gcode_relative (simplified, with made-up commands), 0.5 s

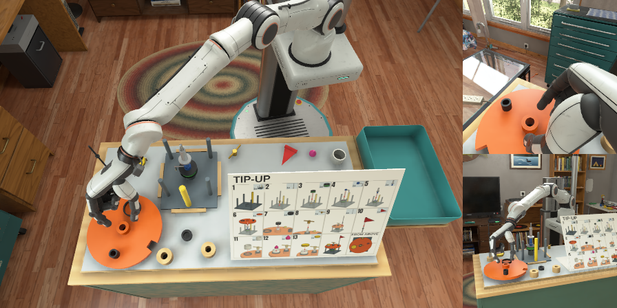R 616 -758 85, 50 1 -87, 1 -100 0, 32, tips 21 29 176, 22 104 178, 9 62 105, -14 57 94, -30 56 84. Camera 920 -484 892, -48 9 -87, 20 98 -1

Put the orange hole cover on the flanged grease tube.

G91 G1 X12.7 Y-0.1 Z-21.0 A0.0 B0.0 C0.0 S31.8
